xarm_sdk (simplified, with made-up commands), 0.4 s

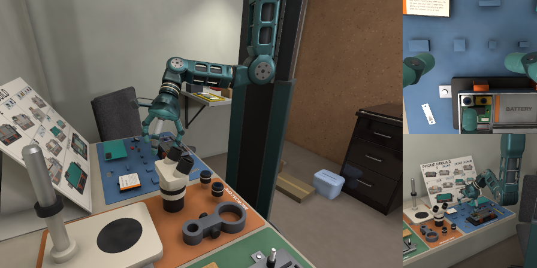R 327 -191 878, 20 -13 -97, -87 -47 -12, 83, tips 0 -50 152, 43 25 152, -43 25 152. Base. Camera 769 213 1160, -80 -46 -38, -50 86 2
arm.set_servo_cartesian([326.7, -191.4, 878.2, -173.0, -12.2, -63.1])
arm.set_gripper_position(477)
arm.move_thumb(0.0, -49.9, 152.3)
arm.move_index(43.1, 24.9, 152.2)
arm.move_middle(-43.0, 24.8, 152.3)
base.move(0.0, 0.0, 0.0)

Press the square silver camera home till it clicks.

arm.set_servo_cartesian([335.6, -190.9, 878.5, -171.2, -14.4, -62.7])
arm.set_gripper_position(481)
arm.move_thumb(0.0, -50.1, 152.5)
arm.move_index(43.6, 24.9, 152.2)
arm.move_middle(-43.5, 24.9, 152.4)
